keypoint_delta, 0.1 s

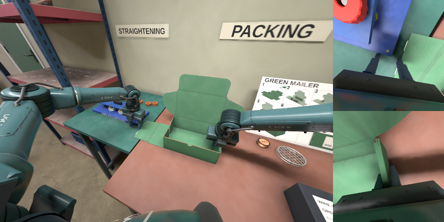R 237 434 339, 13 94 30, 94 -2 -34, 13. L -177 438 466, -9 100 3, 94 9 -34, 47. Base. Camera 454, 0 58 81, 100 0 0

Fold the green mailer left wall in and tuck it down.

R502521499504499504504498504 L502487502511499495503503498 B500500500
